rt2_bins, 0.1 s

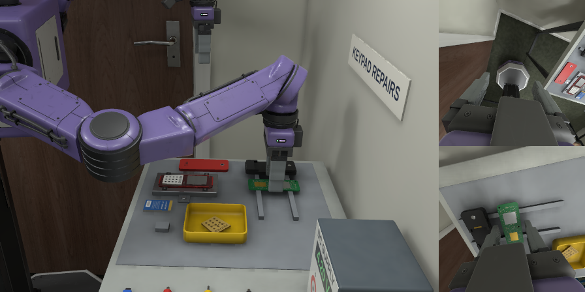R 600 -278 28, 0 0 -100, -16 -99 0, 54. L 488 94 196, 0 0 -100, 0 -100 0, 94. Camera 373 -1024 481, 13 89 -44, 99 -14 2

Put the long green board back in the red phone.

0 128 128 127 128 128 128 107 128 128 128 128 128 128 0
